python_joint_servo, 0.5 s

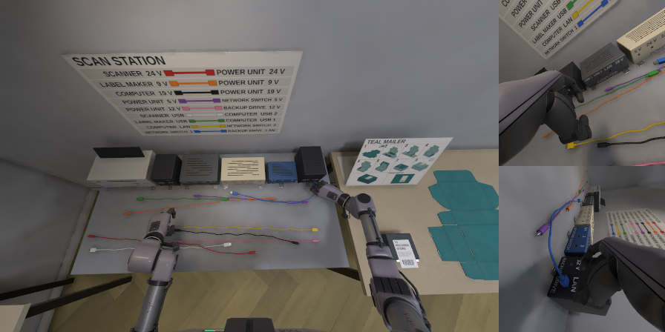R joints 1 30 72 99 -50 -143, 485 -368 81, 75 2 -66, 10 99 14, 9, tips 15 29 108, 22 62 109, 5 44 67, -12 41 60, -27 39 54. L joints -38 13 125 -8 -46 26, 292 334 167, 10 2 -99, -97 -20 -10, 13, tips 16 -27 109, 23 -66 109, 5 -44 75, -11 -40 66, -27 -37 59. Torso joints 604. Base. Head 0 66. Camera 219 0 934, 41 0 -91, 0 -100 0
right.servo_j([0.010, 0.522, 1.251, 1.733, -0.868, -2.503])
right.gripper.move(0.009)
right.move_thumb(0.015, 0.029, 0.108)
right.move_index(0.022, 0.062, 0.109)
right.move_middle(0.005, 0.044, 0.067)
right.move_ring(-0.012, 0.041, 0.060)
right.move_little(-0.027, 0.039, 0.054)
left.servo_j([-0.670, 0.220, 2.177, -0.134, -0.797, 0.461])
left.gripper.move(0.013)
left.move_thumb(0.016, -0.027, 0.109)
left.move_index(0.023, -0.066, 0.109)
left.move_middle(0.005, -0.044, 0.075)
left.move_ring(-0.011, -0.040, 0.066)
left.move_little(-0.027, -0.037, 0.059)
torso.move(0.604)
base.move(0.000, 0.000, 0.000)
head.move(-0.002, 1.152)

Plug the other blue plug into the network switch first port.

right.servo_j([-0.071, 0.563, 1.365, 1.757, -0.832, -2.458])
right.move_thumb(0.016, 0.029, 0.108)
right.move_index(0.022, 0.064, 0.110)
right.move_middle(0.005, 0.043, 0.074)
right.move_ring(-0.011, 0.040, 0.066)
right.move_little(-0.027, 0.037, 0.059)
left.servo_j([-0.670, 0.218, 2.177, -0.137, -0.797, 0.461])
left.move_index(0.023, -0.067, 0.109)
left.move_middle(0.005, -0.043, 0.074)
left.move_ring(-0.011, -0.039, 0.066)
